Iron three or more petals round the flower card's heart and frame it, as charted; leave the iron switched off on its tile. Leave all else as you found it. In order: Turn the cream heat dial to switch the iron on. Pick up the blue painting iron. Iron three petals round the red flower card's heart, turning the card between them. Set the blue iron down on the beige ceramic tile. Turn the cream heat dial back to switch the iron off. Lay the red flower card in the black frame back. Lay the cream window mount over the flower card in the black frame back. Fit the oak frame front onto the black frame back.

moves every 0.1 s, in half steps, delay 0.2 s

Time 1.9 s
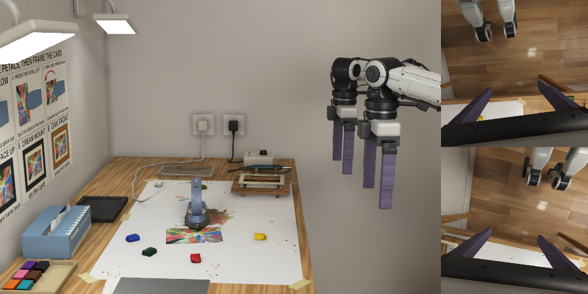C514 R584617652500600500500500400128e640561701 L584608559500600500500500400128e630553501

hold
R500496500 L500496500
R500484500e500484500 L500484500e500484500
R500470500e500468500 L500470500e500468500
R500458500e500460500 L500458500e500460500
R500450500e499458498 L500450500e501456502
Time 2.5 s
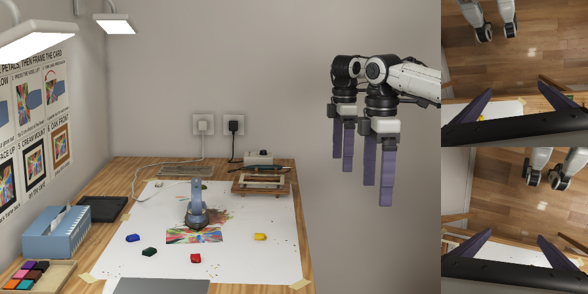C514 R584613652500600500500500400128e640557701 L584604559500600500500500400128e630549501

R500452500e499456498 L500450500e501456502
R500458500e500458500 L500458500e500460500
R500460500e500460500 L500460500e500460500
R500462500e500460500 L500462500e500460500
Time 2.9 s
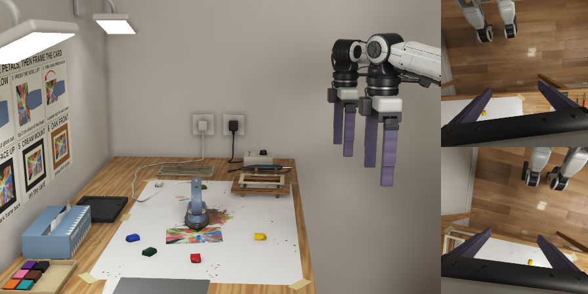C514 R584603652500600500500500400128e640547701 L584593559500600500500500400128e630539501

R500460500e500460500 L500460500e500460500
R500460500e500460500 L500462500e500460500
R500462500e500460500 L500462500e500460500
R500464500e501462502 L500464500e500462500
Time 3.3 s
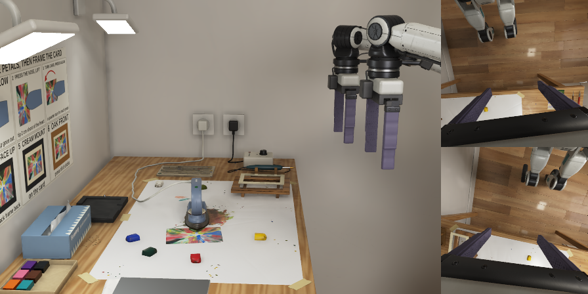C514 R584594652500600500500500400128e640538700 L584584559500600500500500400128e630530501

R500472500e501466502 L500472500e499466498
R500486500e499478503 L500486500e498478496
hold
hold
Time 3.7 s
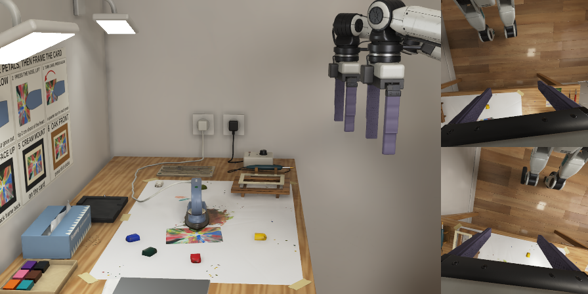C514 R584588652500600500500500400128e640531701 L584578559500600500500500400128e630523501

hold
hold
hold
B502500496
B507500487
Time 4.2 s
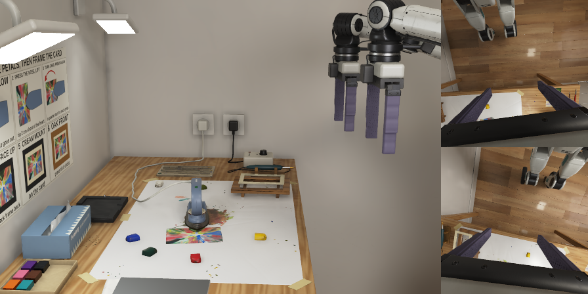C514 R584588652500600500500500400128e640531701 L584578559500600500500500400128e630523501

B513500475
R499502503 B520499463
L499500503 B525499453
B530499444
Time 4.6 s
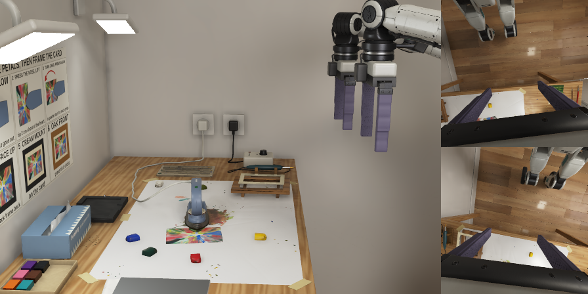C514 R583588659500600500495500400128e643531706 L578578566500600500495500400128e618523507

R499500503 L499500503 B533498436
B536497431
B538497427
B540497425
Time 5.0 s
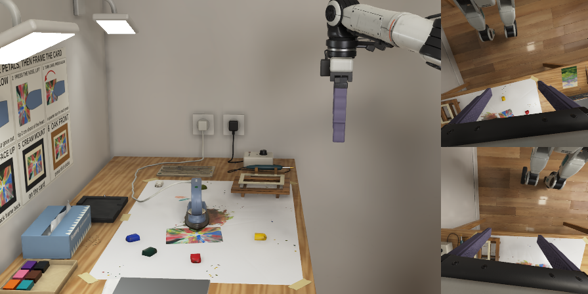C514 R584588681500600500477500403128e652531717 L562578591500600500477500403128e589523527

R502500499 B540498425
B538498427
B536497430
B534497436
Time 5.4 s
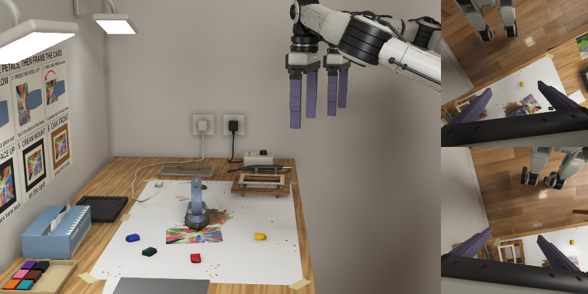C514 R591588709500600500455500411128e665531729 L549579627500600500455500411128e560523558

B530498443
B525499452
R499498498 B519500462
B514500473
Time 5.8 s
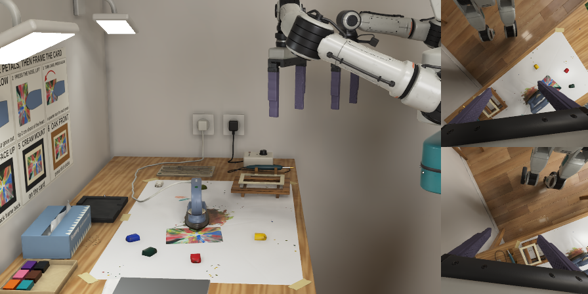C514 R603588733500600500437500422128e677531735 L544579661500600500437500422128e543523586

L499500498 B508500485
R499500498 L498500496 B504500497
B507500510
B516500523
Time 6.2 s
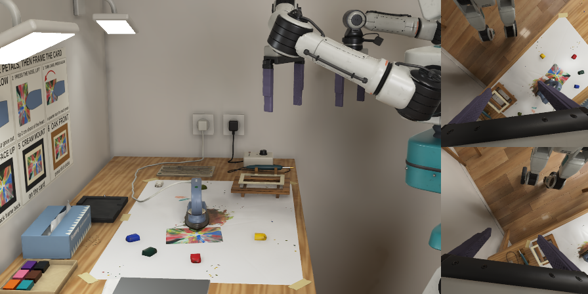C514 R606588738500600500433500425128e680531737 L544579669500600500433500425128e539523595

R494502501 B526501535
B535502547
L496502497 B543502557
B548502564
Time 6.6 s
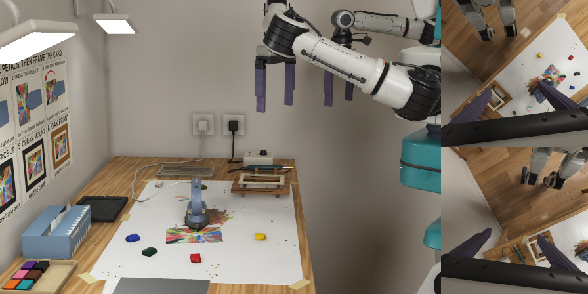C514 R589588739500600500440500420128e659531745 L533578665500600500440500420128e533523589

B551503569
R499500498 L500500500 B554504573
B554504574
L499500498 B553504572
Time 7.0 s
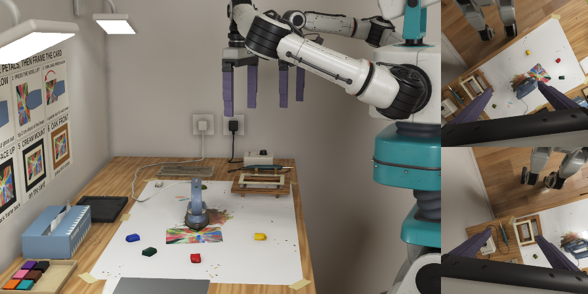C514 R547588735500600500457500410128e611531756 L507578651500600500457500410128e522523577

B550503567
B545502561
B538502553
B531502543
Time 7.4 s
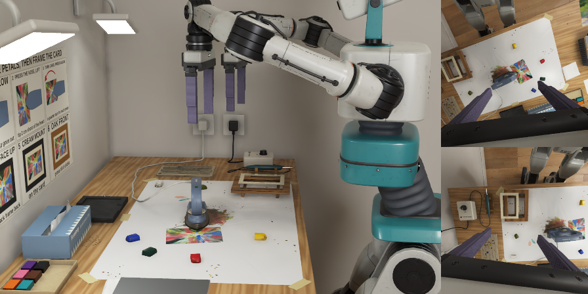C514 R503588721500600500478500402128e563531756 L482579631500600500478500402128e513523562

R503498501 L503498501 B522501531
B513500518
L502498504
R504498503 L502498504
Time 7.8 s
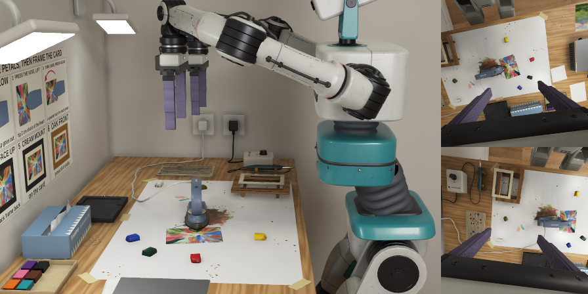C514 R480588710501600500490500401128e540531752 L471579617500600500490500401128e510523554

hold
hold
hold
R501510486500490500497 L504516491500500500494
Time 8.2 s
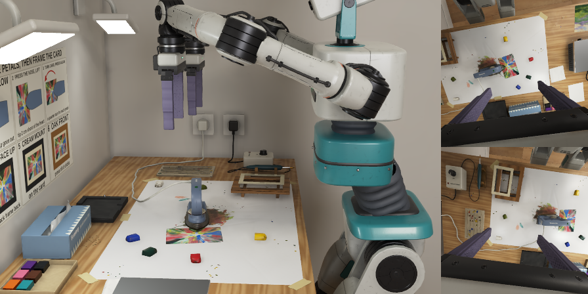C514 R481588710500600500490500400128e541531753 L471578618500600500490500400128e510523555

R504522466500480500484 L510536481500500500469
R503540439500464500500 L513562466
R505554417500450500471 L518584454500498500460
R506562406500444500500 L522598445500498500460
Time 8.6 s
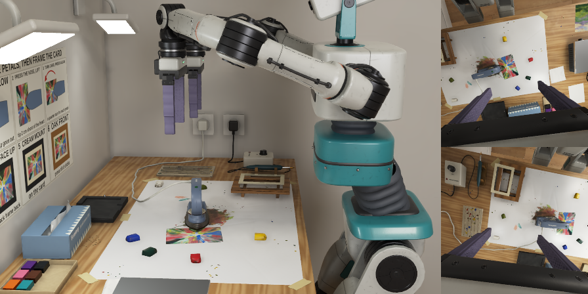C514 R481591705500600500501500400128e538533751 L472584615500600500490500400127e511527549

R508564400500440500485e454518452 L524602444500500500460e518542440
R507566399500438500500e453518446 L524602444500500500472e521542446
R507566399498440501487e452526442 L524602444500498500468e523544449
R507566399498440501500e455530438 L524604444e524546453
